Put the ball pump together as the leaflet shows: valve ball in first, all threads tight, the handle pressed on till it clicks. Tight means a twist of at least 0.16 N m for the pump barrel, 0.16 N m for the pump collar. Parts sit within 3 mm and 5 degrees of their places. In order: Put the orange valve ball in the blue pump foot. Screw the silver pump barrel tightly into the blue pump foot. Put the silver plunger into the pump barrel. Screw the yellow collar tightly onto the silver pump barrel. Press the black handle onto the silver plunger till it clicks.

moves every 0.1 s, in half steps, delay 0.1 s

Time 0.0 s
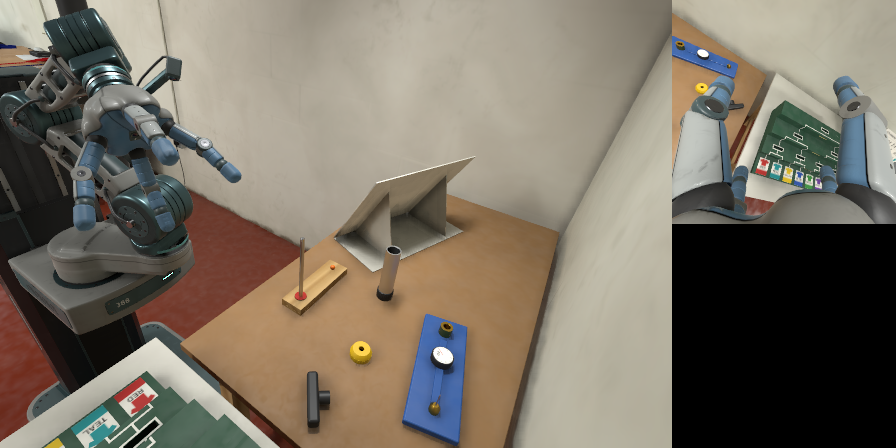C533 R448557351557558442425507434160t500407658i593500658m500593658r407500658e363556418

hold
R500496500
R500484500e500484500
R500468500e500468500
R500456500e500456500
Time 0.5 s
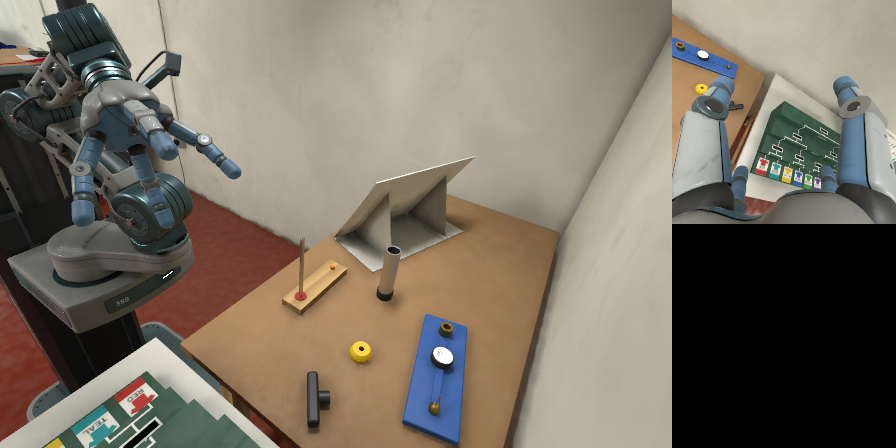C533 R448554351557558442425507434160t500407658i593500658m500593658r407500658e363555418

R500446500e505450503
R500446500e505452503
R500458500e500458500
R499462498e497460499
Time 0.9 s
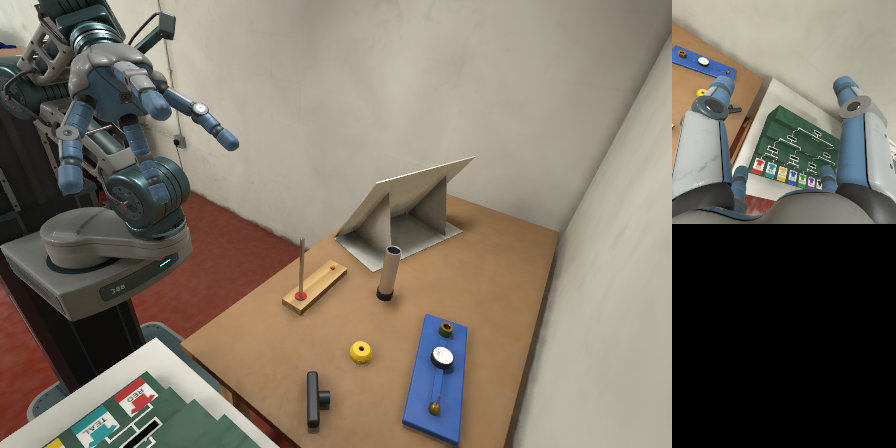C533 R448543351557558442425507434160t500407658i593500658m500593658r407500658e364545418

R500458500e497458499
R500456500e500456500
R500456500e500456500
R500462500e497460499
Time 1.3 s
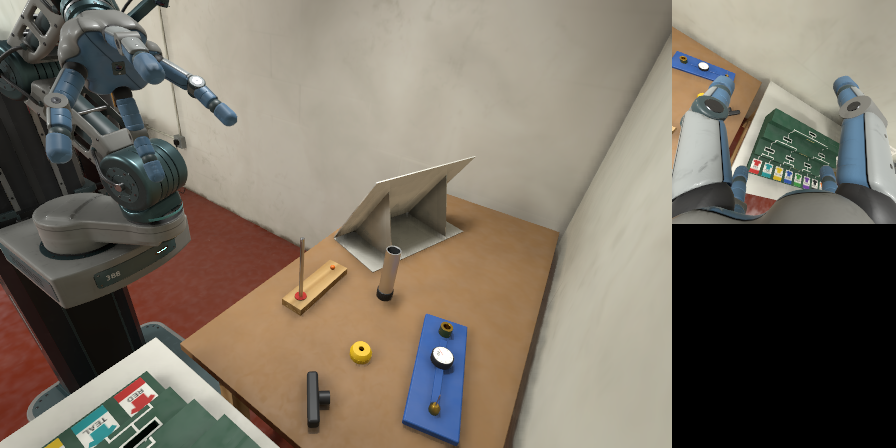C533 R448534351557558442425507434160t500407658i593500658m500593658r407500658e363536418

R500474500e492468496
R500488500
hold
hold
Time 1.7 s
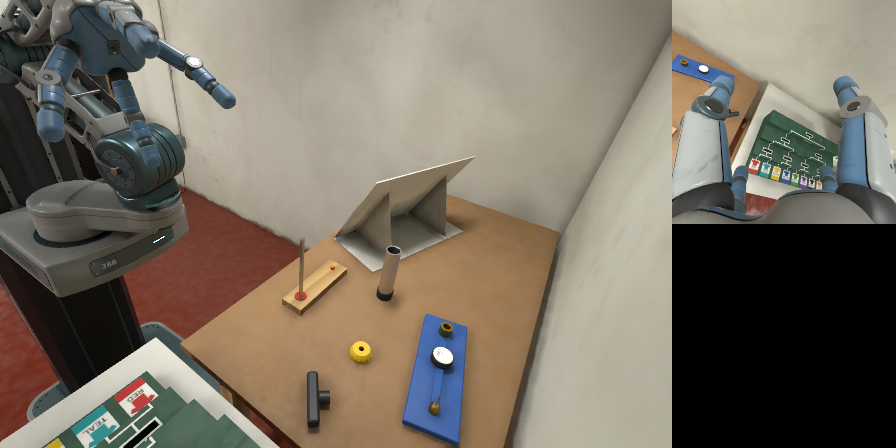C533 R448530351557558442425507434160t500407658i593500658m500593658r407500658e362529418

hold
hold
B499500501
B495500508
B488500521
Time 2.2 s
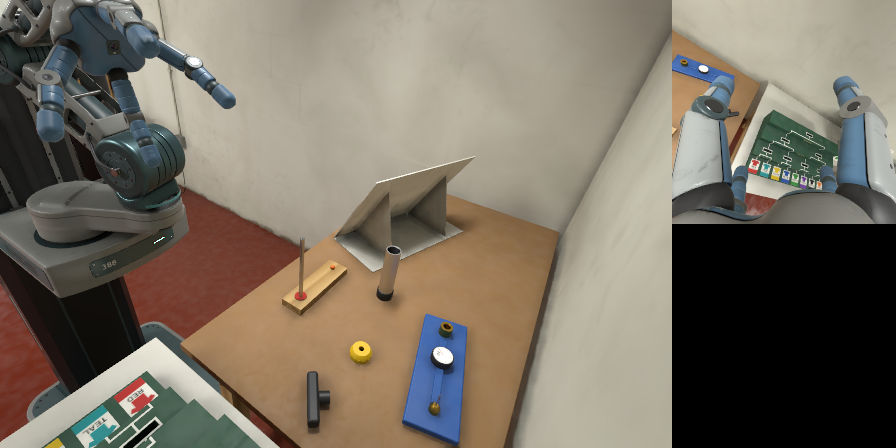C533 R448530351557558442425507434160t500407658i593500658m500593658r407500658e362529418

B480499537
R497498503 B472499549
R499498503 B466498558
B462498565
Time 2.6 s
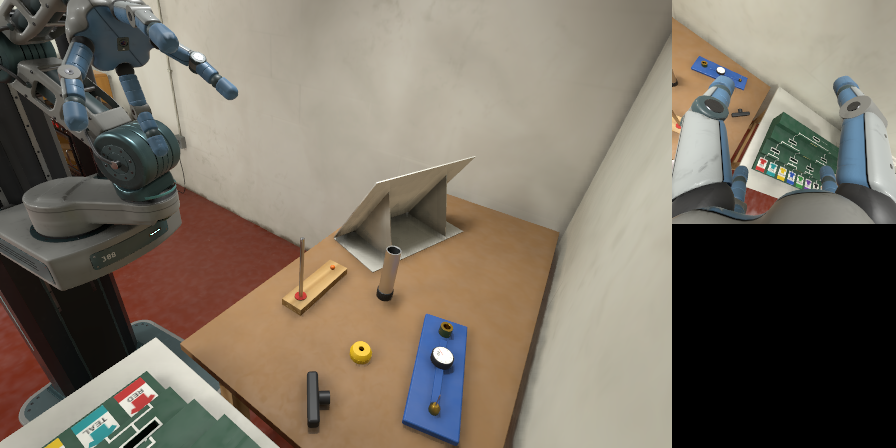C533 R446530364562558448432507427160t500407658i593500658m500593658r407500658e354529422

B459497571
R498500501 B458497572
R498500501 B458497571
B460497566
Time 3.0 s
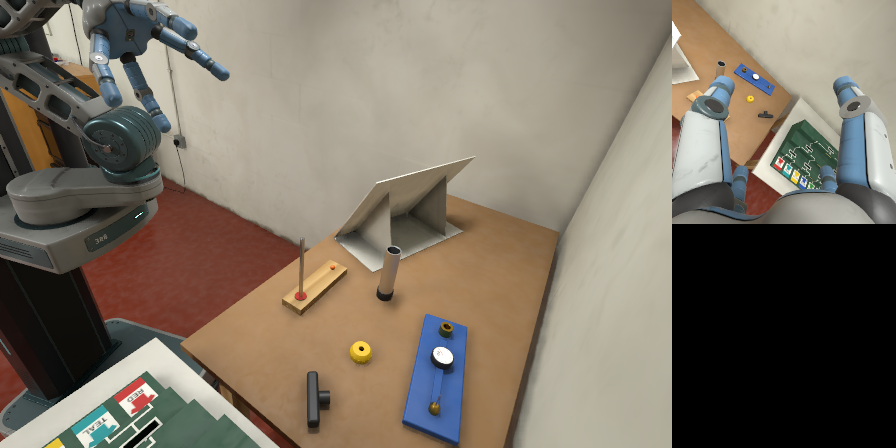C533 R438530392572558462449506414160t500407658i593500658m500593658r407500658e336529429

B464498560
B470498550
B477499539
B484499526
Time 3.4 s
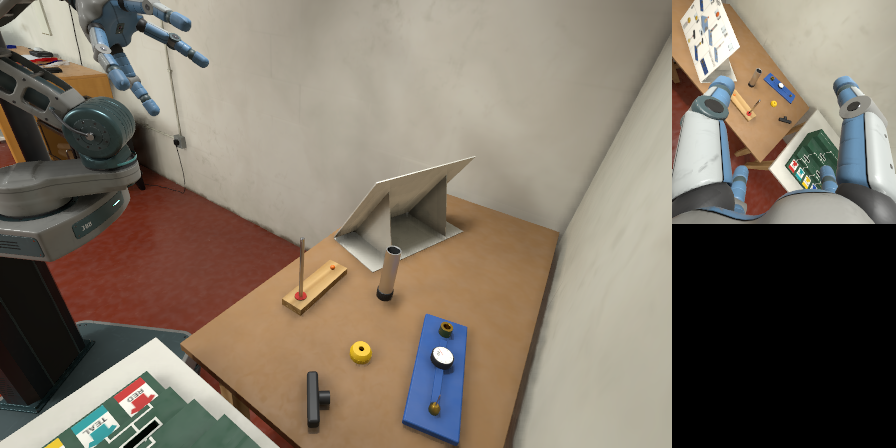C533 R426530414578558476466506406160t500407658i593500658m500593658r407500658e319529431

R503500497 B492500512
B502500505
B512500507
B522500516
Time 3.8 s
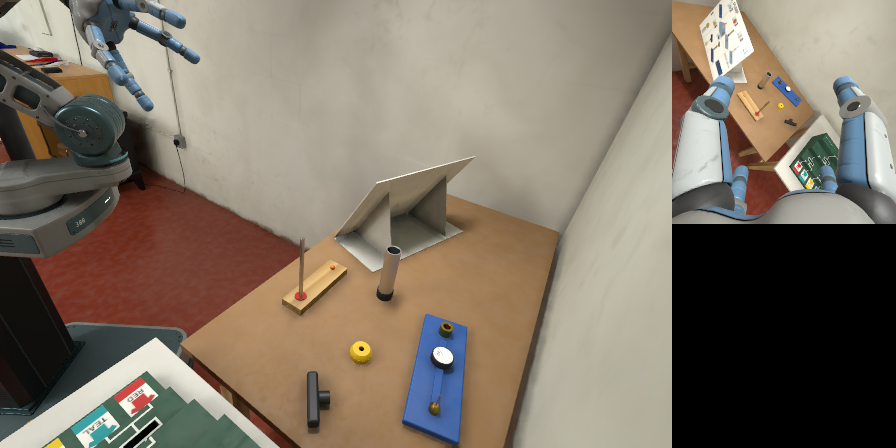C533 R422530419579558480471507404160t500407658i593500658m500593658r407500658e315529431

B532500524
B541501531
B549502536
B556502539
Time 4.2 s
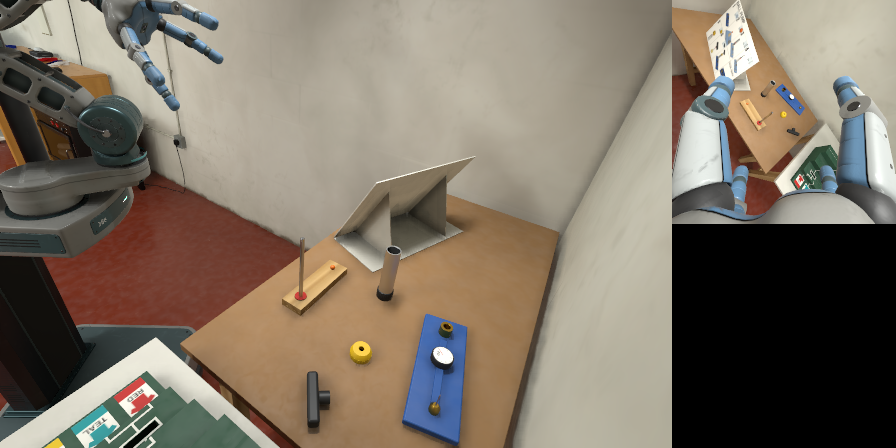C533 R436530426580558485477507403160t500407658i593500658m500593658r407500658e328529431

B562502540
B565502543
B566503545
B567503545
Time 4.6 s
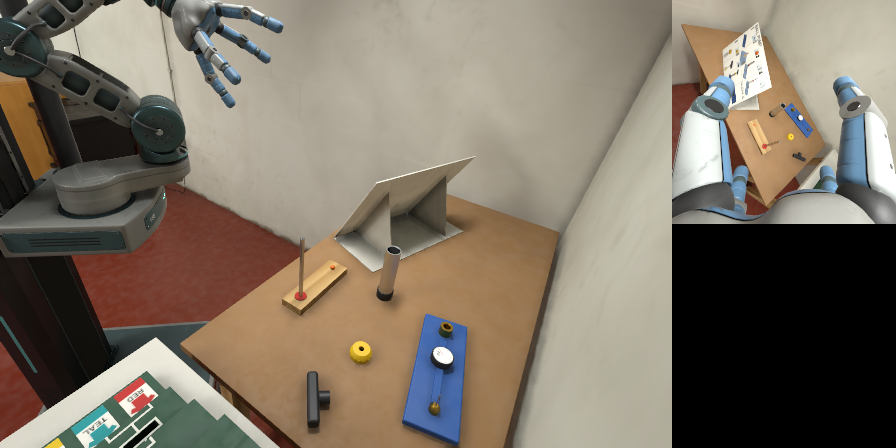C533 R461530442581558495489507401160t500407658i593500658m500593658r407500658e353529434

B565503542
B562502540
B557502537
R498500501 B551502534
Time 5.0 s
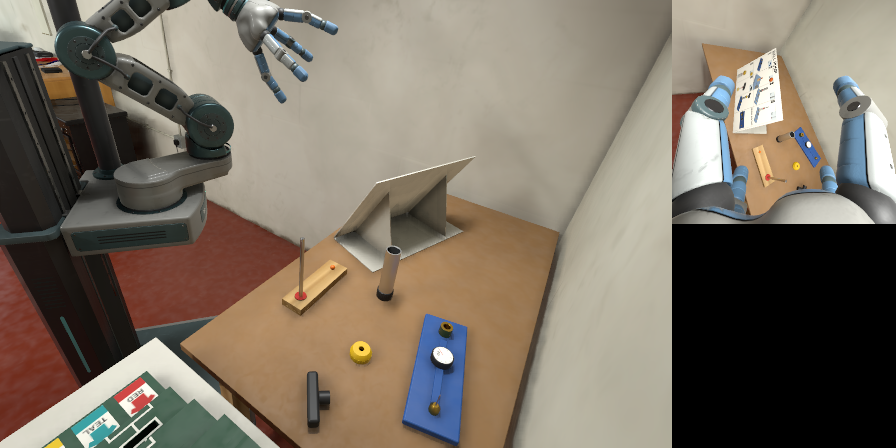C533 R489530466581558507504507400160t500407658i593500658m500593658r407500658e385529443

B543501528
B534501521
B524501515
R497498497 B514501509
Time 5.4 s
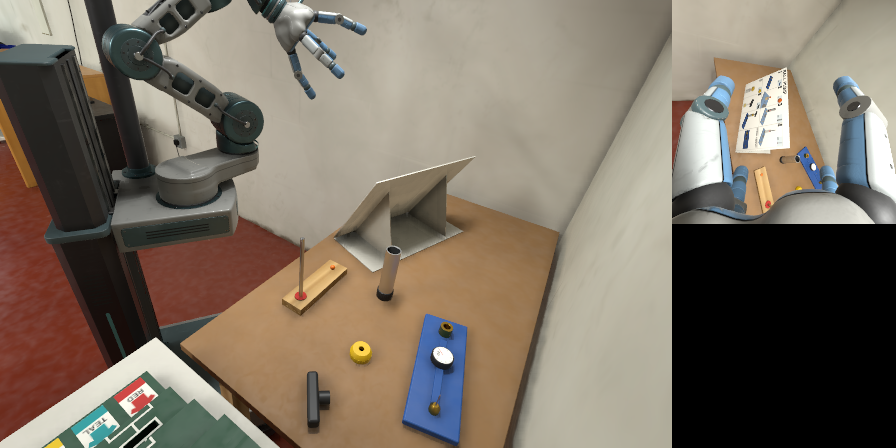C533 R501530480580558513511506401160t500407658i593500658m500593658r407500658e397529448

hold
hold
hold
hold
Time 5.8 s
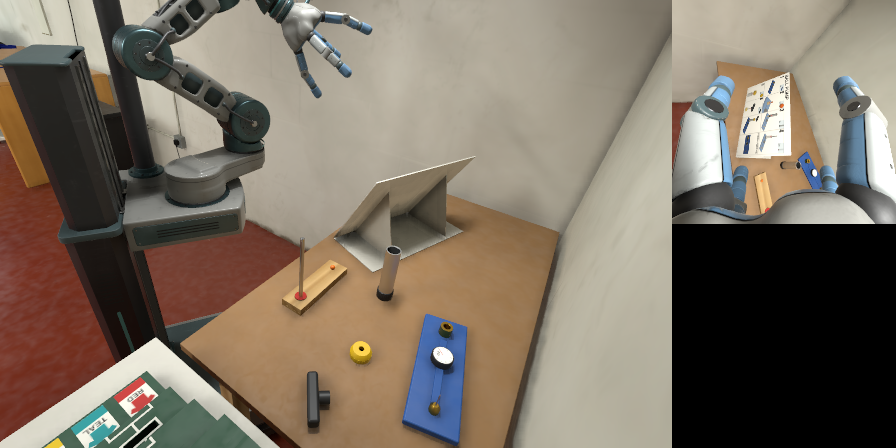C533 R504530482580558514513507401160t500407658i593500658m500593658r407500658e400529449

B500500500
Ri504500498r496500498
Ri513500493r487500493
Ri519500490r481500490
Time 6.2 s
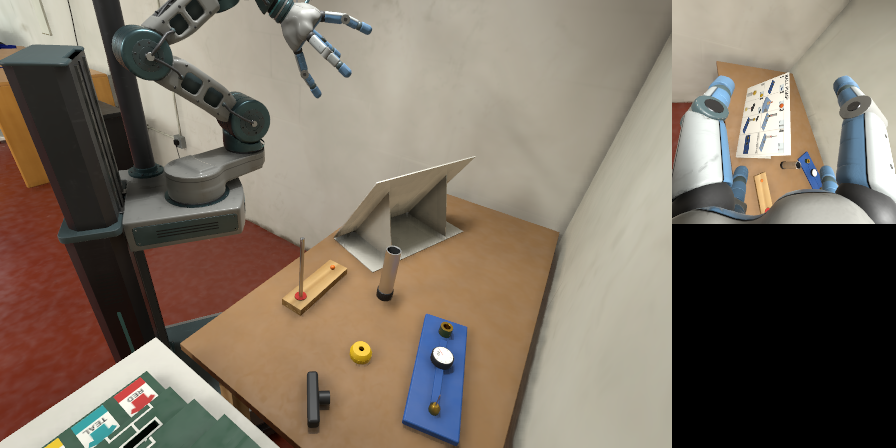C533 R504530482580558514513507401160t500407658i594500657m500593658r406500657e400529449

Ri520500488r480500488
Ri515500490r485500490
Ri513500490r487500490
hold
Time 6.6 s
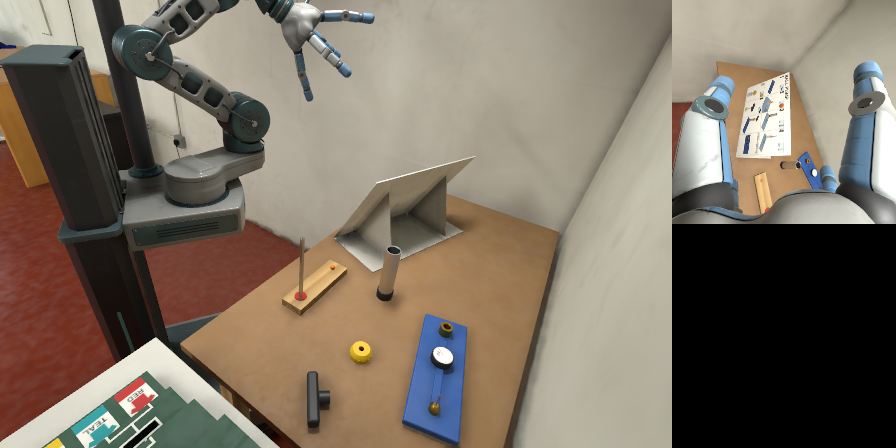C533 R504530482580558514513507401160t500407658i615500645m500593658r385500645e400529449

hold
R515510482498498501500i502500498r498500498
R530524463495496504500t500506500m500494500
R541552444484490509500t500512500m500488500
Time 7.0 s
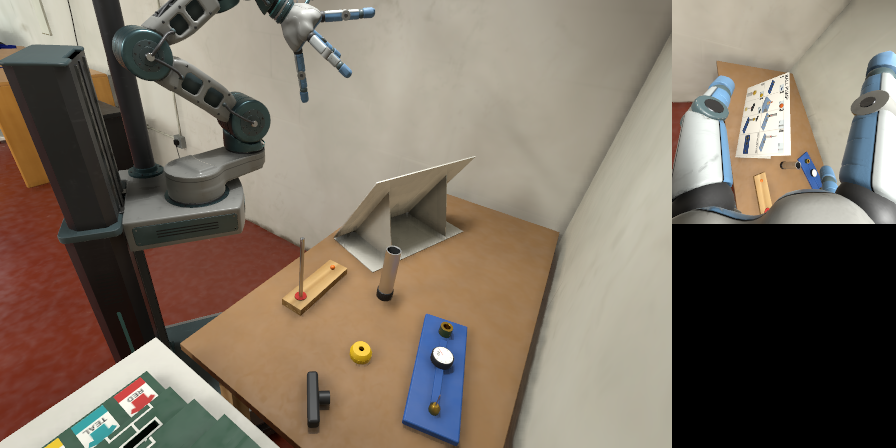C533 R504530481580558514513506401160t500407658i624500638m500593658r376500638e402530448

R542578436473480515500t500511500m500489500
R535596434465472520500t500511499m500489499
R528604432461468523500t500511500m500489500
R518608439460464526500t500511500m500489500
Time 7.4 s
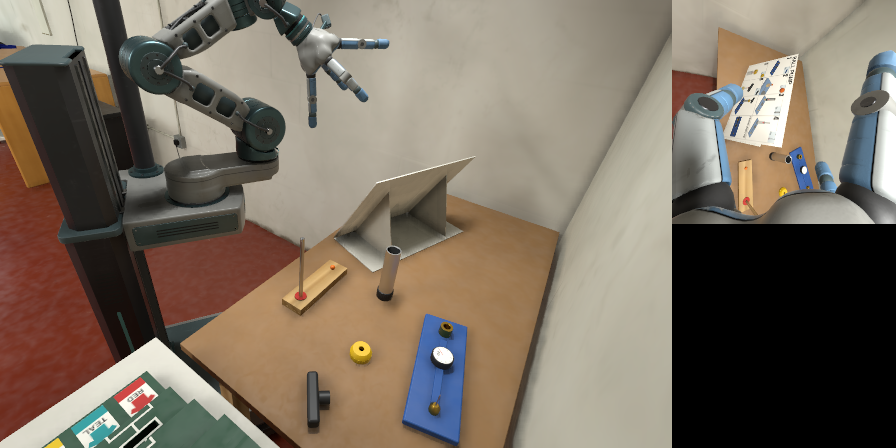C533 R513546468572569513527491404140t500421658i624500638m500580658r376500638e412533433

R509604444462462525500t500512500m500488500
R503566463476476516500t500511500m500489500e541476427
R497524486t500512500m500489500e546492442
R499502503t500510500m500489500e552500453
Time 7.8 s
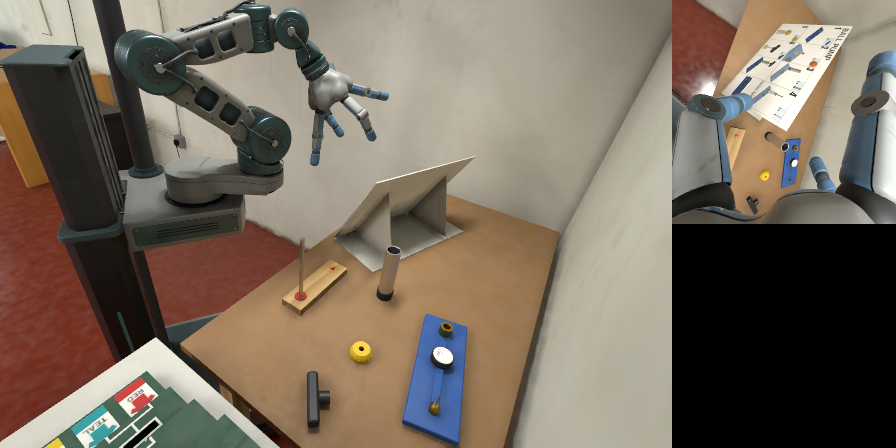C533 R515566457557582510551474418111t500436658i624500638m500566658r376500638e420528415

R501498502500500500500t500505500m500496500e554500461
R502498499t500503500m500495500e558498466
Rt500502500e559498470
R503502501t500501500m500499500e556498473
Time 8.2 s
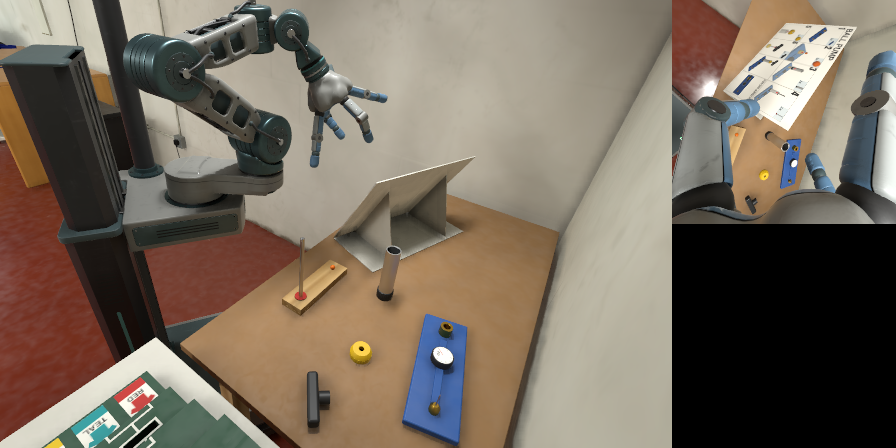C533 R515566457556582510552474419094t500445658i624500638m500558658r376500638e432528405

R501510496496498499500t500510496m500489498e542502480
R501518491494494500500t500512491m500488496e526496477
R507516489491492499500t500511488m500488491e524466458
R502520487491492499500t500509490m500491499e515436449
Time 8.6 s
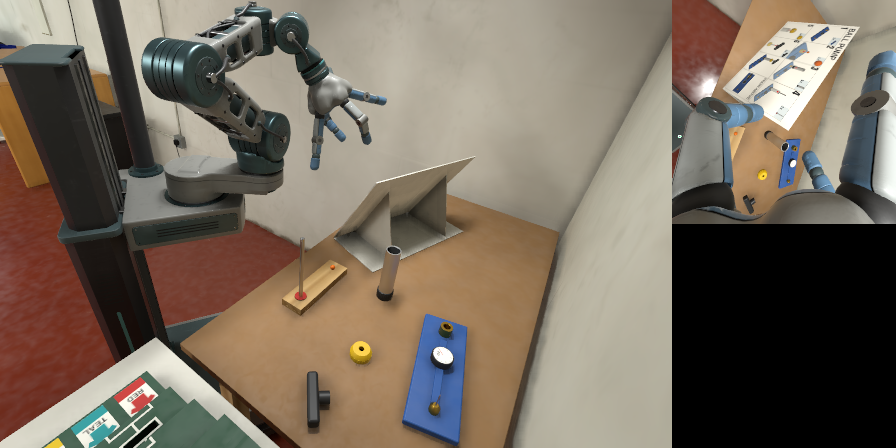C533 R515568457556582510554473420075t500455653i624500638m500549656r376500638e441528400

R494522489494490500500t500501497m500501502e487438462
R489524493496490499500t500501500m500498499e465456482
R494522494496490499500t500504499i498500502m500489494r502500502e460472499
R497522491496490499500t500499500m500500497e463480504
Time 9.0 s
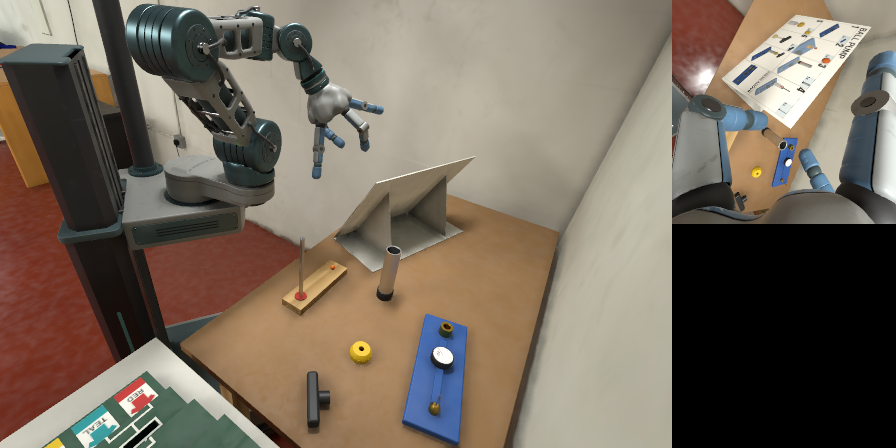C533 R515573454556582508558467426063t500461645i624500638m500543654r376500638e440516393

R497520491496490499500t500500499i500500499m500501500r500500499e468482504
R497520491496490499500t500496501m500506500e471482508
R497534484489486499500t500505487m500492477e469472515
R493568473478474499500t500510483e465456535
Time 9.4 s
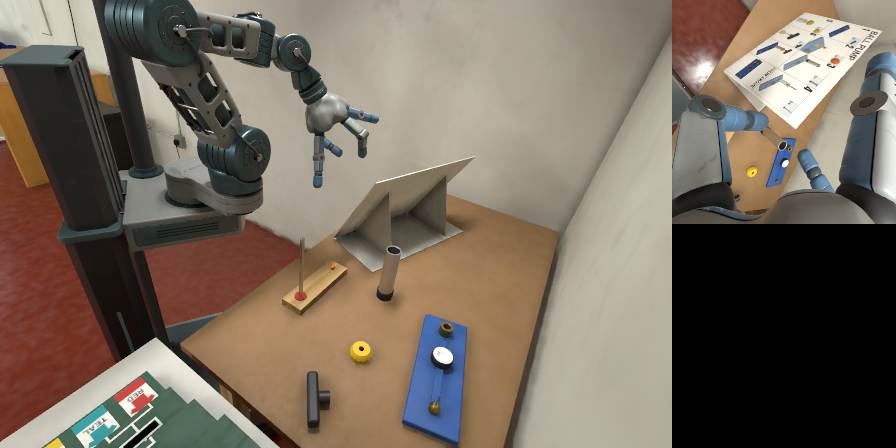C533 R514578452556582508563464431060t500461645i623500639m500541651r377500639e434512394

R487598462470462499500t500511486m500491481e472454554
R484616459466456505500t500509494m500492493e495466567
R485622461465454514500t500506499m500493498e526482571
R488624464468456525500t500505499m500494499e558498571
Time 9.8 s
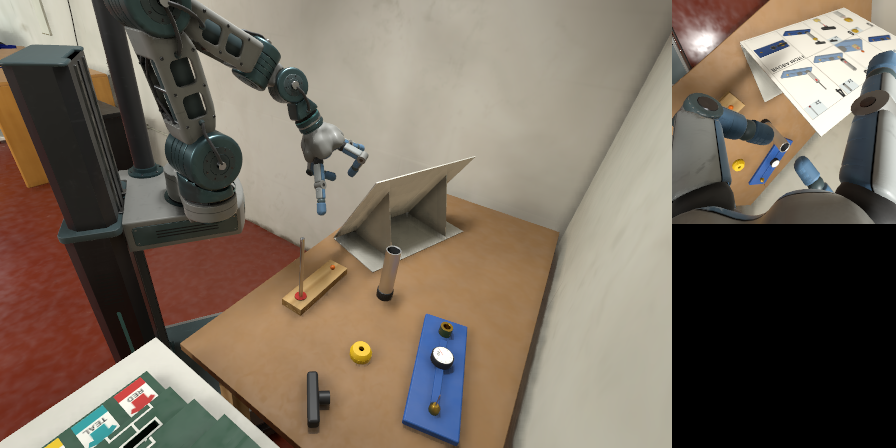C533 R512596445554584504577453457037t500473628i624500638m500529628r376500638e430503405

R491624465473458534500t500501499m500499499e583514565
R496624468481464544500t500502498i499500501m500497497r501500501e606530551
R500622468487470551500t500500501i500500499m500499500r500500499
R503620472495482548500t500502500i499500501m500497499r501500501
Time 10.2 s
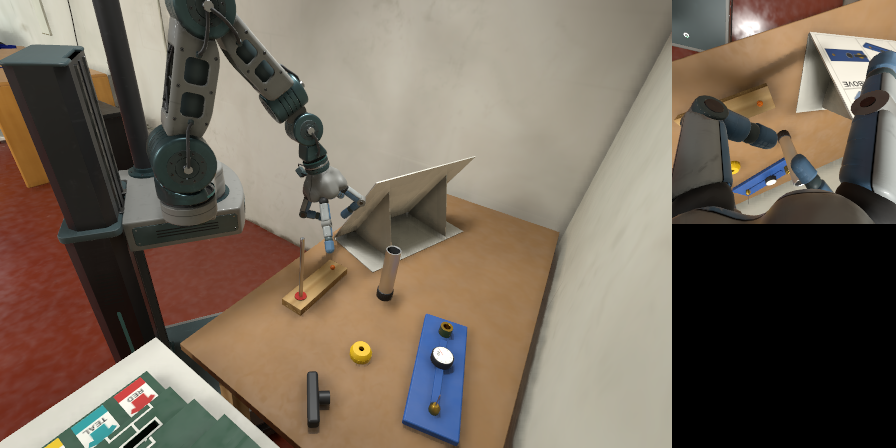C533 R509623438532595500594468492028t500477627i624500638m500524627r376500638e447506419

R503610478501492540500t500503498i495500504m500495497r505500504
R501584483503498527500t500505496i493500506m500493495r507500506
R500556487503500514500t500500501i501500499m500500501r499500499
R498528494500500506500t500498503i505500496m500503504r496500496
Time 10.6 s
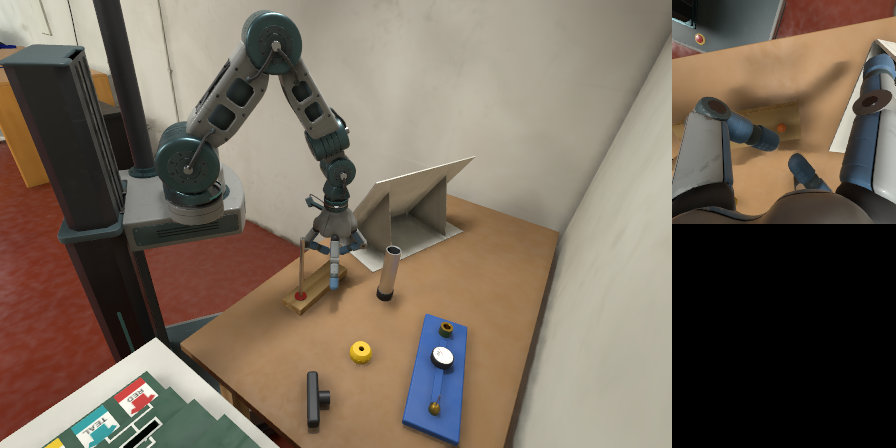C533 R509647432502600500600498501018t500481624i619500643m500518623r381500642e476520423

R499508498
hold
Rt500499500
hold
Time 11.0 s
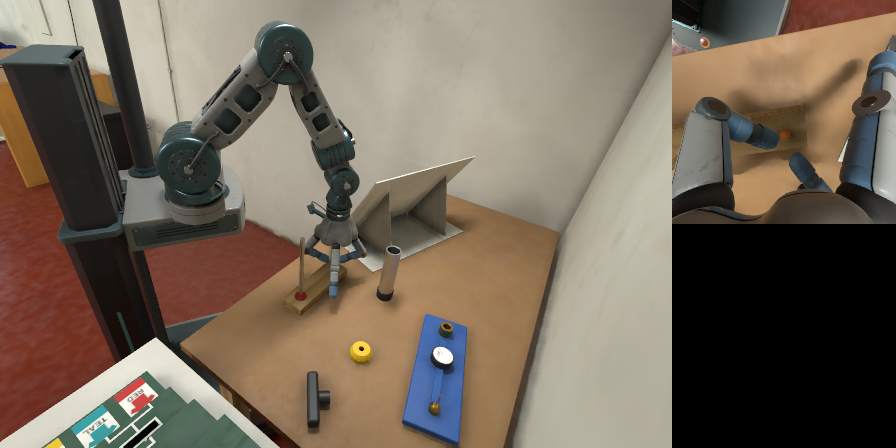C533 R509650432500600500600500501024t500479628i624500638m500522628r377500638e477520423

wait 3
R501504502
R501510502
R501512502
R500512500
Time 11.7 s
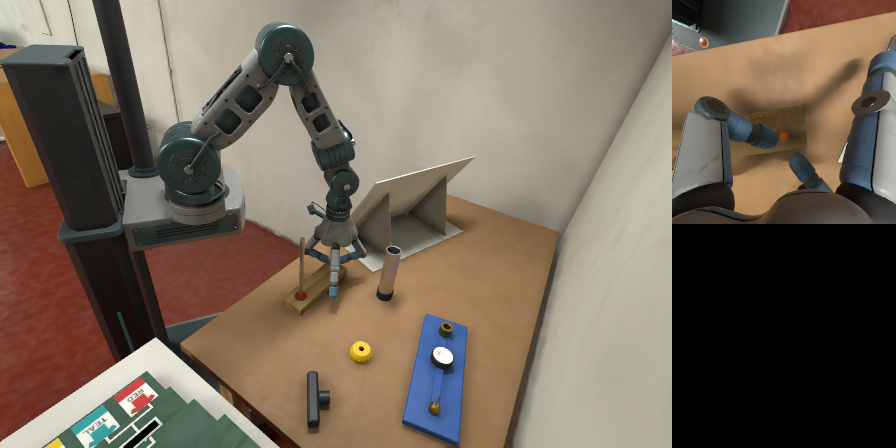C533 R509650432500600500600500501025t500478628i625500638m500522628r376500638e477521423

R500512500
R501512502
R501510502
R500510500
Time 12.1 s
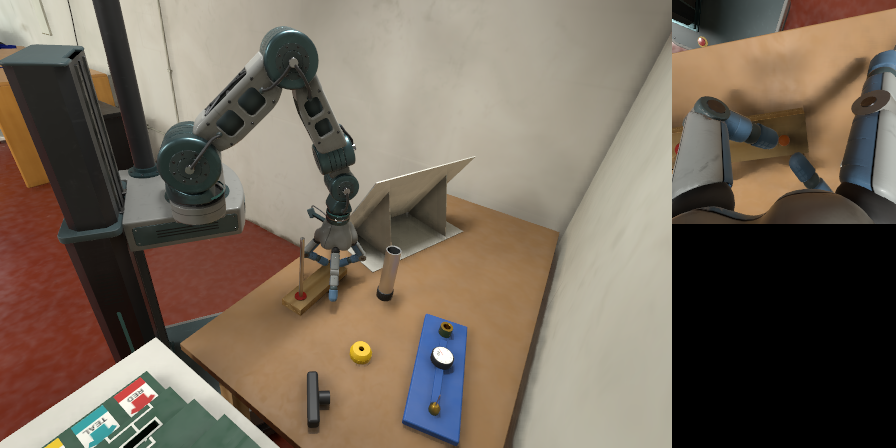C533 R509653432500600500600500501025t500478628i625500638m500522628r376500638e479523424

R500512500
R500512500
R500512500
R500512500
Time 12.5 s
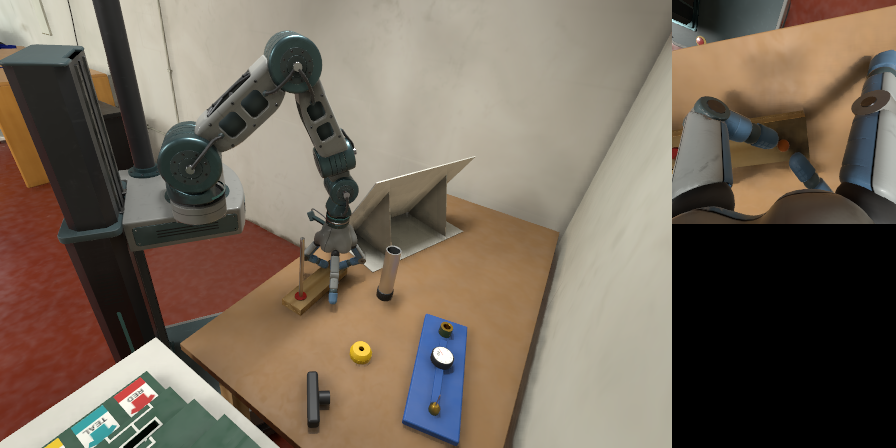C533 R509655432500600500600500501025t500478628i625500638m500522628r376500638e481524424

R500512500
R500500500
hold
hold
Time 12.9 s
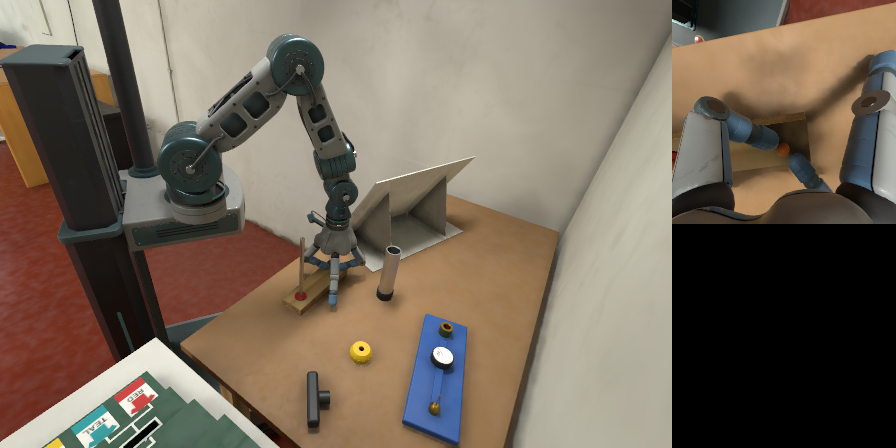C533 R509657432500600500600500501024t500479627i625500638m500522627r376500638e482525425

hold
hold
Rt500500501
hold
hold
R500498500
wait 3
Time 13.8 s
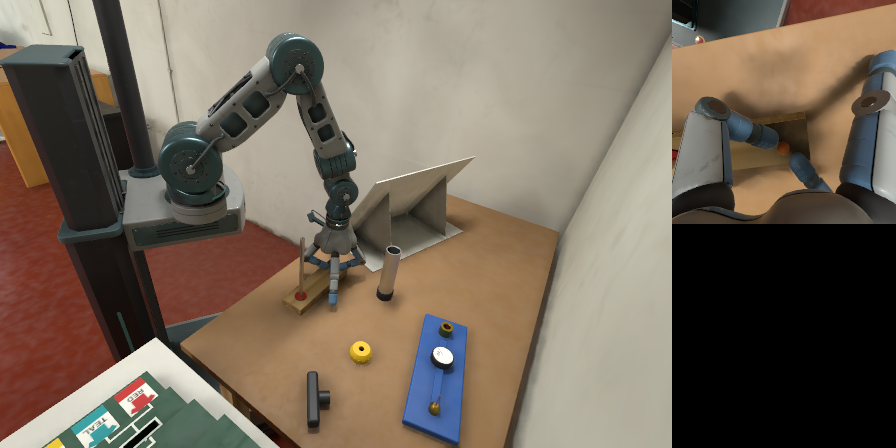C533 R509656432500600500600500501024t500478628i625500638m500522628r376500638e482525424

Rt500505500m500495500
hold
Rt500506500m500495500
Rt500506500m500495500
Rt500506500m500495500
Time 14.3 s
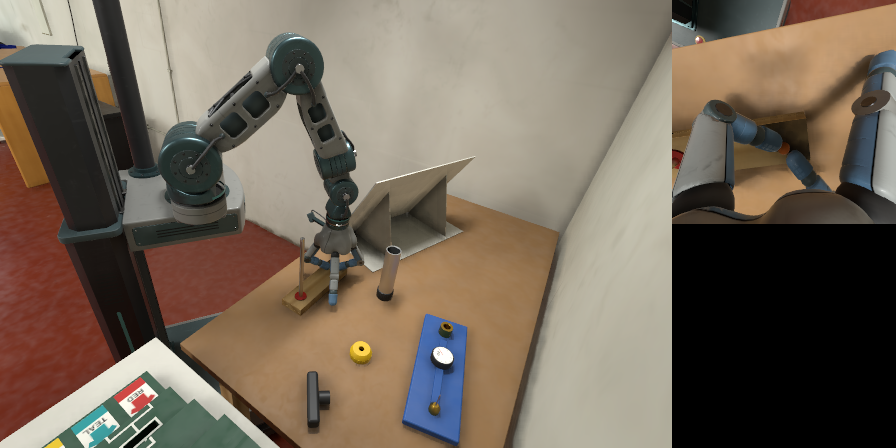C533 R509656432500600500600500501013t500485628i625500638m500517628r376500638e482525425

Rt500500499m500497500
Rt500500498i498500502m500499498r500500501
Rt500501498i496500503r502500502
Rt500503499i496500504m500498498r504500504
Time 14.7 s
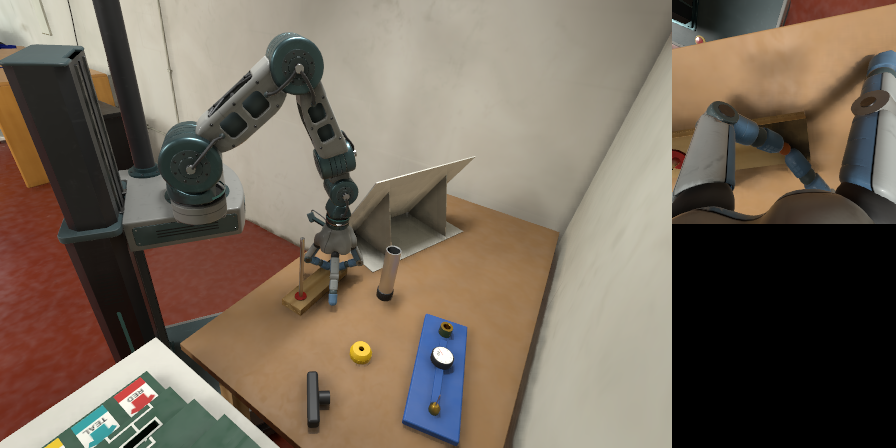C533 R509656432500600500600500501010t500486628i624500639m500515628r376500638e482525424

Rt500502499i495500504r507500506
Ri494500505r507500505
R501488497
R504464492501498496500i496500503r504500503
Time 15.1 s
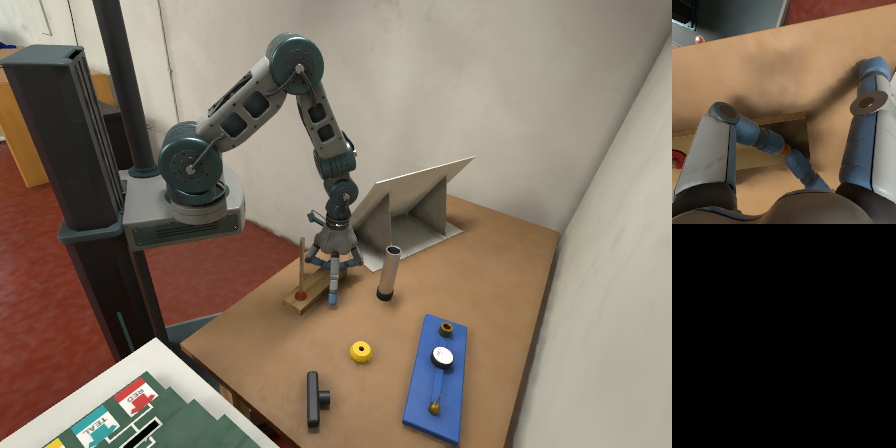C533 R509656432500600500600500501009t500487628i617500644m500515628r384500644e482525425

R511434484499492490500
R521408474496484482500
R528394465494480477500
R534388455491476473500
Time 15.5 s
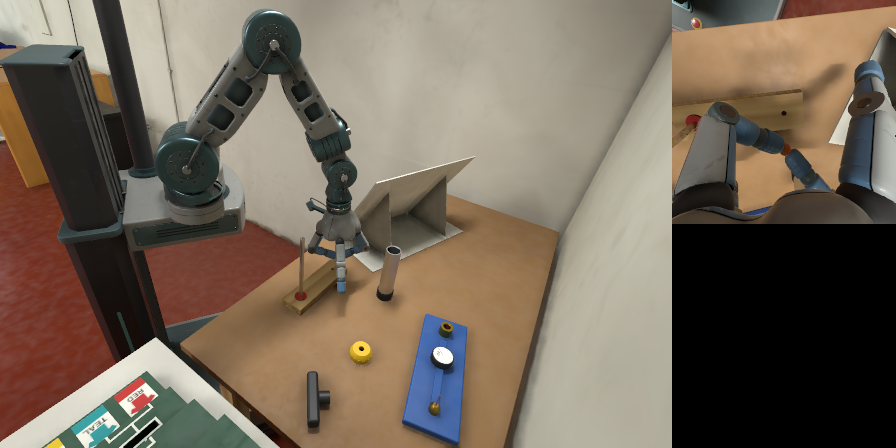C533 R513641428510599499599490509009t500487628i614500646m500515628r386500646e472516421

R542390450489476474500
R553398444486476477500
R565410441485478482500
R578420438486480484500
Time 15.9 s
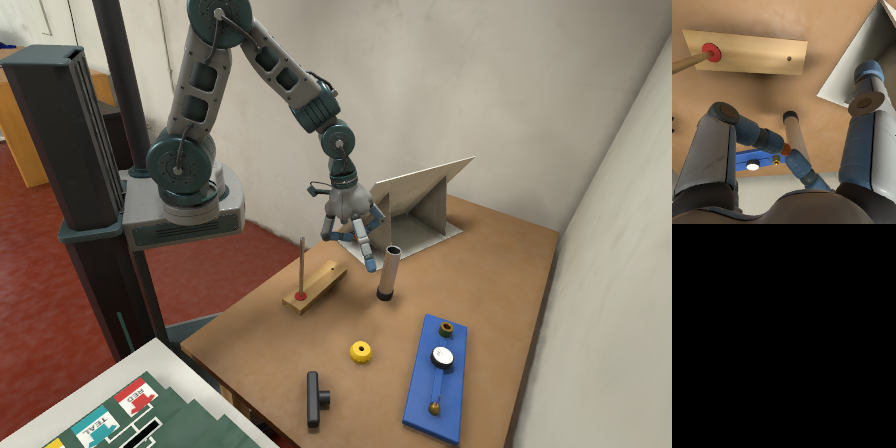C533 R523618417528596494593474527009t500487628i614500646m500515628r386500647e454507414

R592438436488488489500
R606458437
R614482443496500501500e582536487
R618502448500500506500e602548485
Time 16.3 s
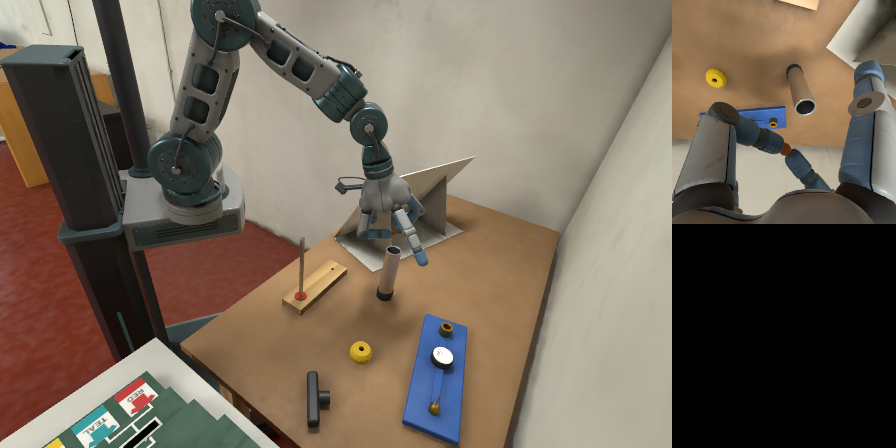C533 R544606404534594491589471536009t500487628i614500646m500515628r386500647e457507411

R614526451502500512500t500501500m500497497
R614550456504500518500
R598574459506500523500
R577592460508502525500
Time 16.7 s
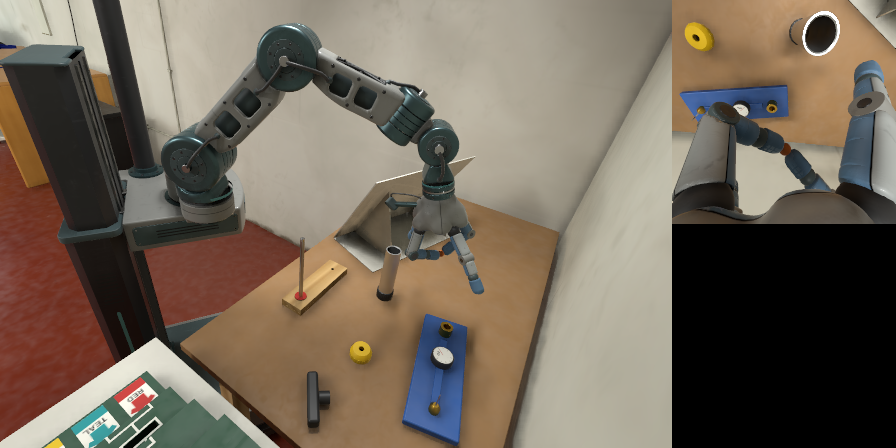C533 R567613394523597493591481536009t500487628i614500646m500515627r386500647e482520408

R552606460508502525500
R527612460506500523500
R506600466504500518500
R494574477504500511500
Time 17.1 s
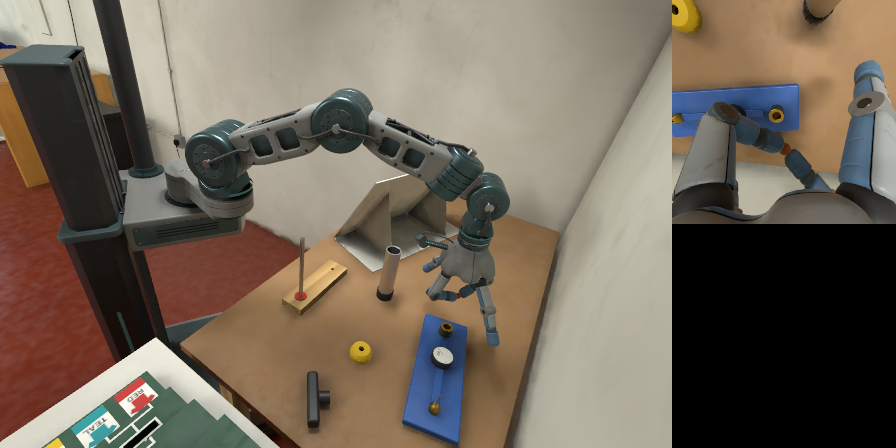C533 R576635385504600499594497535009t500487628i614500646m500515627r386500647e506543404

R493544485
hold
R500504500
Rt500502498m500498499
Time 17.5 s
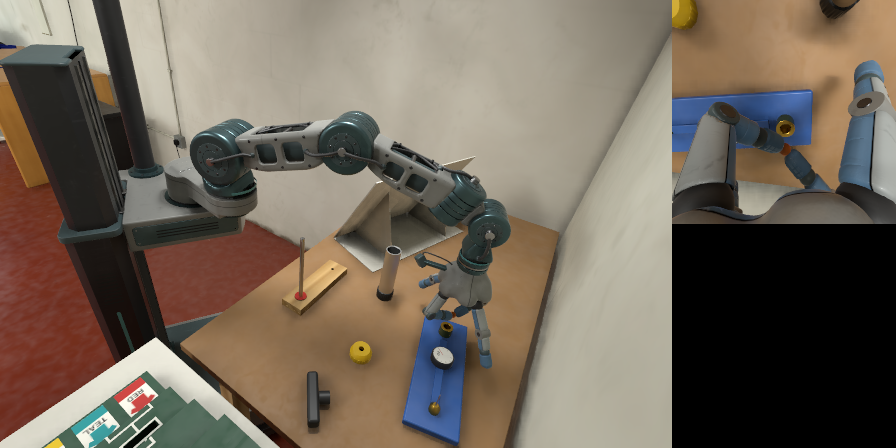C533 R575643383500600501594500535009t500487628i614500646m500515627r386500647e510552402

hold
hold
hold
hold
